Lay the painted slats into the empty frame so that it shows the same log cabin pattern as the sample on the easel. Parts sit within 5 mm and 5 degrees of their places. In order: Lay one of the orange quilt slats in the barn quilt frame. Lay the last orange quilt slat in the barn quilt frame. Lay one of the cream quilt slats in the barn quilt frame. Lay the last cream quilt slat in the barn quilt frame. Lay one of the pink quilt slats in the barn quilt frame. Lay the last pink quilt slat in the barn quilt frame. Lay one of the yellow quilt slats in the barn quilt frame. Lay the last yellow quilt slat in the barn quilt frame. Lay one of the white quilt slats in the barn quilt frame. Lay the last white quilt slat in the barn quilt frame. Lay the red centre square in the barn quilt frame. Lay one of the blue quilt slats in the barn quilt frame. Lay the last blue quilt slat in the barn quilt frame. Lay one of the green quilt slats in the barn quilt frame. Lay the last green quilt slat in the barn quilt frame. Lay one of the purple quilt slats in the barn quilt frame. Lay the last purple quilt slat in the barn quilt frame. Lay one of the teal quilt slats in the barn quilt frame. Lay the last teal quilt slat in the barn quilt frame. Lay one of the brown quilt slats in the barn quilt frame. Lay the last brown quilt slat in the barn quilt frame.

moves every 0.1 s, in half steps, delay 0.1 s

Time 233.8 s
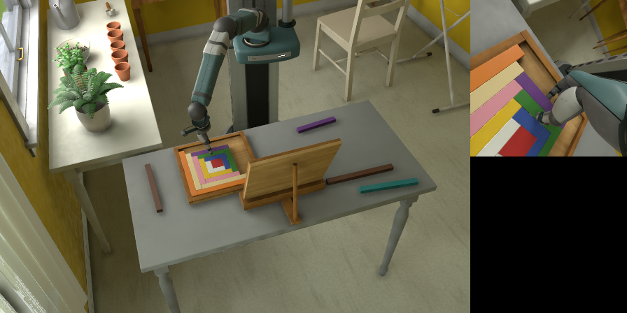C546 R450852607531588464476544587020t515522625i515572626m506543574e475744670

R498500507
R497494505
R497486503i500499499
R500472503i500500499
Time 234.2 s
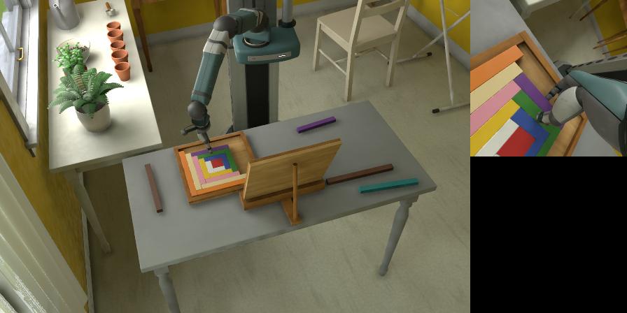C546 R450851608531588464476544586020t515522625i515571626m506543574e475743670

R508460503497496500500
R529450509493482498500i500501500
R554450519490466498500
R583462527482446498500
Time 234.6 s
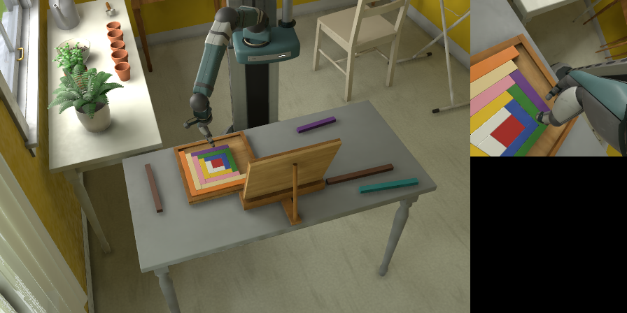C546 R456841610537586464465548580020t515522625i515571625m506543574e479731675

R606476534477430499500
R617488538477420499500
R620494538477416502500
R621496537477414504500
